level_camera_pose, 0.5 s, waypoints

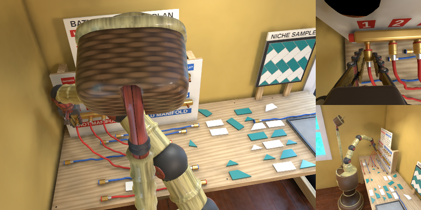R -447 883 980, -6 92 38, 99 0 16, 22. Base. Camera 1057, -2 62 78, 100 3 0
R388721495494592538599500516022 B500500500

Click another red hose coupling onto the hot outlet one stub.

R388721497494592538599500515000
